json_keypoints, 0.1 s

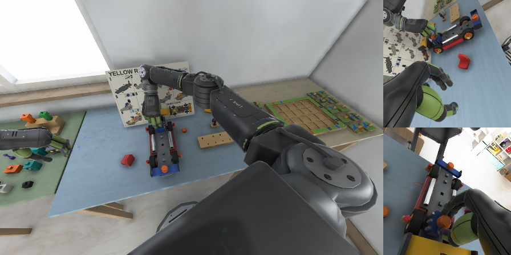R 526 -123 108, -1 -1 -100, -87 49 0, 22, tips 15 30 124, 24 66 125, 6 66 125, -10 40 65, -21 39 59. L 504 252 179, 0 1 -100, -2 100 1, 33, tips 16 -23 124, 24 -70 126, 6 -71 125, -10 -41 66, -21 -39 59. Base. Camera 88 -38 589, 53 -33 -78, -53 -85 0
{"right": {"points": [526.7, -122.1, 227.9, 544.2, -133.0, 107.9, 507.8, -112.5, 108.0], "thumb": [15.3, 29.5, 124.0], "index": [23.5, 66.3, 125.3], "middle": [6.0, 66.5, 125.0], "ring": [-9.7, 40.0, 65.1], "little": [-21.0, 38.9, 58.6]}, "left": {"points": [504.3, 251.1, 298.6, 503.9, 278.3, 178.8, 505.0, 225.6, 178.5], "thumb": [15.5, -22.9, 124.4], "index": [24.0, -70.3, 125.6], "middle": [5.9, -70.7, 125.5], "ring": [-9.8, -40.6, 65.8], "little": [-21.4, -39.3, 59.4]}, "base": [0.0, 0.0, 0.000]}

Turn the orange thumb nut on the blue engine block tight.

{"right": {"points": [527.1, -121.9, 227.8, 537.1, -130.7, 107.8, 516.0, -115.0, 107.8], "thumb": [15.8, 36.9, 122.0], "index": [22.9, 61.5, 124.5], "middle": [6.0, 62.6, 123.9], "ring": [-9.7, 40.0, 62.2], "little": [-19.9, 38.9, 55.7]}, "left": {"points": [504.4, 251.4, 298.5, 504.0, 278.4, 178.7, 505.1, 226.0, 178.3], "thumb": [15.6, -23.1, 124.4], "little": [-20.8, -39.4, 58.8]}, "base": [0.0, 0.1, 0.000]}
